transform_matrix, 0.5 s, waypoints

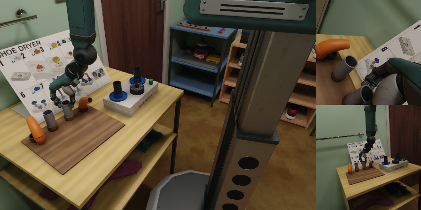R 584 47 81, 0 0 -100, 100 6 0, 30, tips 15 22 124, 24 66 126, 7 68 126. Base. Camera 104 637 577, 15 -79 -59, -98 -20 2
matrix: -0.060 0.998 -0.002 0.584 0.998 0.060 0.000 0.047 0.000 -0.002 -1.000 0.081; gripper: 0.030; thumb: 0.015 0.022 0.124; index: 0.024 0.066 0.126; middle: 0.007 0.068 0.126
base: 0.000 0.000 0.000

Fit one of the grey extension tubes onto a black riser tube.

matrix: -0.059 0.998 -0.003 0.583 0.998 0.059 -0.001 0.047 -0.001 -0.003 -1.000 0.088; gripper: 0.011; thumb: 0.017 0.047 0.118; index: 0.023 0.055 0.122; middle: 0.006 0.055 0.121
